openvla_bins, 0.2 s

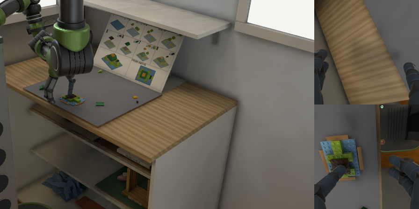R -369 -35 1601, -8 88 47, -62 32 -71, 74, tips 0 -46 147, 12 45 147, -12 45 146. L -469 -239 1761, 5 55 83, 27 80 -54, 126, tips 0 75 146, 12 -74 147, -12 -74 147. Base. Camera 779, 8 -88 -46

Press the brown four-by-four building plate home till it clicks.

132 119 128 128 128 128 156 128 128 128 128 128 128 128 128 128 128 128 128 128 128 128 255 128 128 128 128 128 128 128 128 128 128 128 128
